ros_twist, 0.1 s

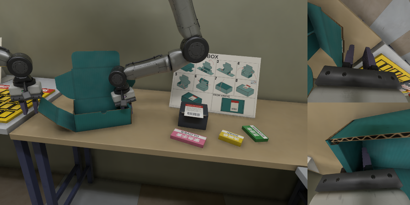R 56 -131 28, 5 -21 -98, -23 95 -21, 20. L -32 233 88, 0 0 -100, -23 97 0, 25. Base. Camera -771 -123 457, 90 -14 -42, -13 -99 5

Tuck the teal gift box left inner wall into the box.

right_twist: {linear: {x: 0.000, y: 0.000, z: 0.000}, angular: {x: 0.00, y: 0.00, z: 0.00}}
right_gripper: {position: 0.017}
left_twist: {linear: {x: 0.036, y: -0.137, z: 0.070}, angular: {x: -0.01, y: -0.01, z: -0.03}}
left_gripper: {position: 0.053}
cmd_vel: {linear: {x: 0.000, y: 0.000}, angular: {z: 0.00}}
